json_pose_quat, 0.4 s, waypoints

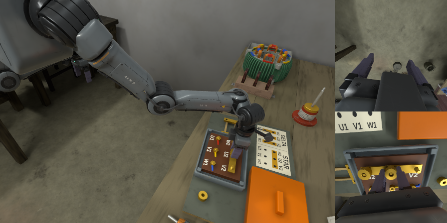R 376 -664 1001, 0 0 -100, -90 -44 0, 31. L 293 260 1014, 0 0 -100, 0 -100 0, 94. Base. Camera -219 -743 1665, 61 44 -66, 62 -78 4
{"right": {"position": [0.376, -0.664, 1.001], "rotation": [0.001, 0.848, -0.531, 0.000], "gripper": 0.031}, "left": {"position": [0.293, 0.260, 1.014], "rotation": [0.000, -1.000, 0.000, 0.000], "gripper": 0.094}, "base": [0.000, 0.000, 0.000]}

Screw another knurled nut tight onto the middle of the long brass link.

{"right": {"position": [0.376, -0.664, 0.999], "rotation": [0.001, 0.858, -0.514, 0.000], "gripper": 0.046}}
